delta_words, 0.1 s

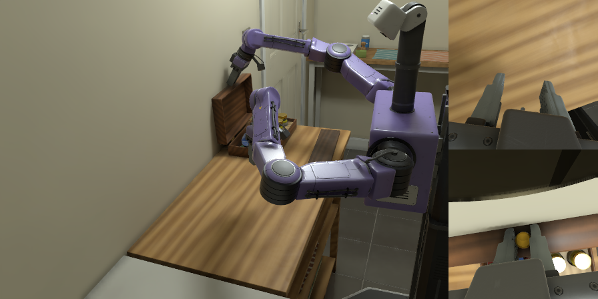R -6 577 1794, -46 87 19, 39 1 92, 20. L 73 670 1263, -9 99 14, 84 0 54, 49. Base. Camera 1642, -3 45 89, 100 7 0

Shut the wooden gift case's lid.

R left 1 near 1 close 7 L right 0 B500500500
